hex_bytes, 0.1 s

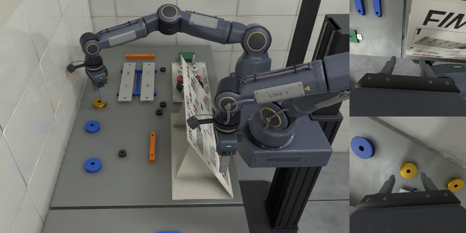R -304 838 1118, 0 100 0, -52 0 86, 71. L 134 715 653, 0 100 0, -3 0 100, 65. Base. Camera 1759, 0 65 76, 100 0 0

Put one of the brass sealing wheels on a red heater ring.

80A80B8398008008005AB80080080080080080069D800800800
